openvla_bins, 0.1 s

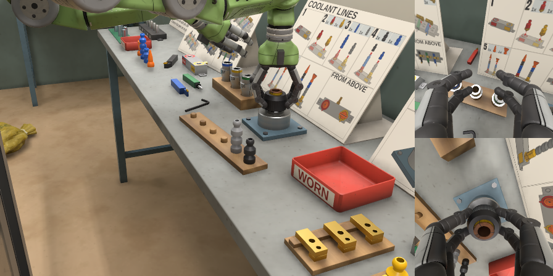R 165 -92 1069, 0 90 43, 100 1 -3, 39, tips 19 -27 145, 18 28 146, -18 28 146, -18 -28 146. L 86 -255 1214, 66 30 69, 60 34 -72, 42, tips 18 29 146, 18 -29 147, -18 -29 147, -18 29 147. Base. Camera 456, 0 -90 -43

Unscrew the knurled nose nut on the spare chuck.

128 128 128 128 129 129 81 128 127 128 128 129 128 128 129 128 128 127 128 128 128 128 128 128 128 85 128 128 128 128 128 128 128 128 128 128 128 128 128 128 128
